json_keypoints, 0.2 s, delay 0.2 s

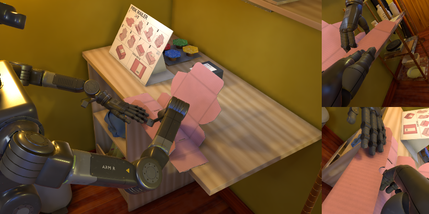R 572 4 917, 23 -1 -97, 13 99 2, 61, tips 11 11 124, 18 85 125, 4 89 125, -12 90 122, -28 92 108. L 462 160 871, 17 -37 -91, -53 74 -40, 30, tips 56 -104 75, 27 -144 97, 5 -154 101, -17 -151 89, -39 -128 77. Base. Camera -66 -849 1797, 47 67 -58, 83 -55 4
{"right": {"points": [544.4, 5.5, 1034.2, 567.0, -35.5, 916.6, 577.2, 44.4, 918.3], "thumb": [11.4, 11.4, 124.2], "index": [18.5, 85.4, 125.3], "middle": [4.1, 88.5, 125.1], "ring": [-12.4, 89.6, 121.5], "little": [-27.5, 91.5, 108.2]}, "left": {"points": [442.2, 205.1, 980.0, 449.1, 178.7, 860.5, 475.8, 141.4, 880.8], "thumb": [55.7, -103.6, 74.5], "index": [26.9, -143.7, 96.8], "middle": [4.7, -154.0, 101.4], "ring": [-17.2, -151.3, 88.9], "little": [-39.2, -128.3, 77.1]}, "base": [0.0, 0.0, 0.000]}

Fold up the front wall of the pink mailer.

{"right": {"points": [544.8, 2.2, 1015.4, 565.4, -42.4, 897.5, 575.8, 44.5, 898.9], "thumb": [15.3, 5.9, 124.8], "index": [20.8, 88.9, 125.6], "ring": [-12.4, 90.0, 122.0]}, "left": {"points": [425.9, 215.3, 1035.6, 429.3, 193.6, 915.0, 457.7, 156.9, 932.6], "thumb": [55.7, -103.7, 74.4], "index": [27.1, -142.8, 97.6], "middle": [4.6, -152.8, 102.4], "ring": [-20.3, -141.8, 100.8], "little": [-44.2, -123.9, 83.1]}}
